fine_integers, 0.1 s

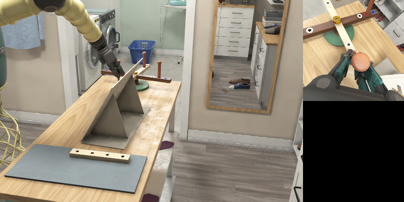R 740 127 143, 45 23 -86, 46 -89 0, 17. Camera 891 -1576 715, 2 92 -40, 100 -1 1
74032,12714,14340,-28331,-6993,-7683,1660

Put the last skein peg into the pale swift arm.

75742,13655,14109,-28323,-6989,-7715,0
